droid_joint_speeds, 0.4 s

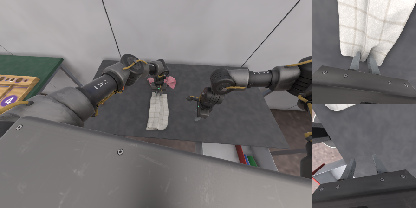R joints 88 25 -113 115 -69 -12 88, 426 -177 931, 0 0 -100, 100 0 0, 51. L joints 75 -6 -126 36 -56 17 -30, 613 96 815, 0 -1 -100, -14 99 -1, 22. Torso joints 845. Base. Head 12 60. Camera 114 13 1524, 49 10 -87, 21 -98 0

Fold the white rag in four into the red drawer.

[0.00, 0.00, 0.00, 0.00, 0.00, 0.00, 0.00, 0.54, 0.00, 0.00, 0.00, 0.00, 0.00, 0.00, 0.00, 0.67, 0.000, 0.000, 0.000, 0.000, 0.00, 0.00]
